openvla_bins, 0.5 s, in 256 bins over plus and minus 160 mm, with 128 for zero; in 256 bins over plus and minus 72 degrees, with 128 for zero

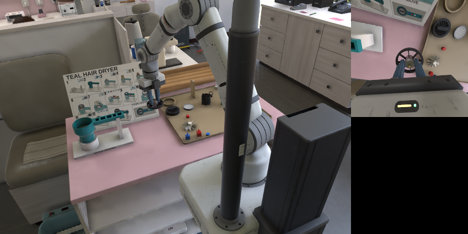R -96 -75 1201, 8 83 55, 80 -38 46, 26. Base. Camera 771, -6 -83 -56

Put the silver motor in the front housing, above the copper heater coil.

37 131 92 128 128 128 38 128 128 128
